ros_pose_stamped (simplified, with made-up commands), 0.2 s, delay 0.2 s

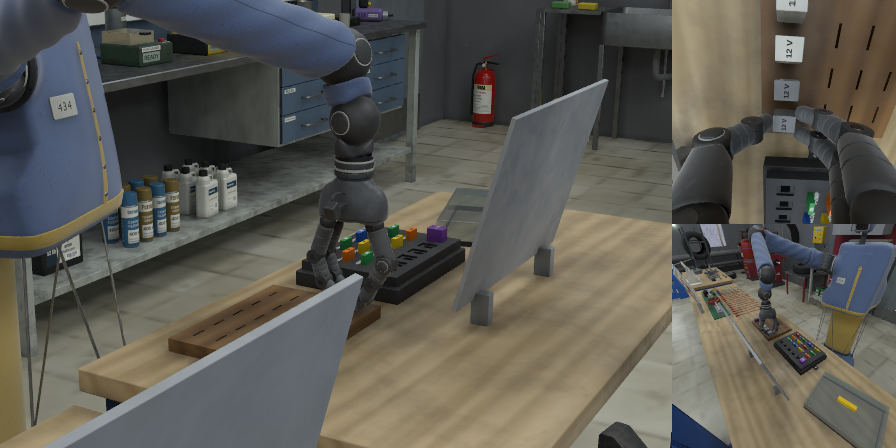R 745 -255 54, 0 0 -100, -96 26 0, 27, tips 0 -25 177, 15 24 178, -15 24 178. Base. Camera 1141 -1853 624, -25 93 -27, 97 26 1
pose: {position: {x: 0.7453, y: -0.2553, z: 0.0539}, orientation: {x: 0.606, y: -0.795, z: -0.001, w: 0.000}}
gripper: {position: 0.0268}
thumb: {thumb_x: 0.0000, thumb_y: -0.0254, thumb_z: 0.1771}
index: {index_x: 0.0152, index_y: 0.0237, index_z: 0.1779}
middle: {middle_x: -0.0152, middle_y: 0.0241, middle_z: 0.1784}
base: {forward: 0.0000, left: 0.0000, turn_left: 0.000}

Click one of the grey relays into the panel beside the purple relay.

pose: {position: {x: 0.7454, y: -0.2554, z: 0.0580}, orientation: {x: 0.606, y: -0.795, z: -0.001, w: 0.000}}
gripper: {position: 0.0116}
thumb: {thumb_x: 0.0000, thumb_y: -0.0204, thumb_z: 0.1751}
index: {index_x: 0.0152, index_y: 0.0217, index_z: 0.1769}
middle: {middle_x: -0.0152, middle_y: 0.0210, middle_z: 0.1777}
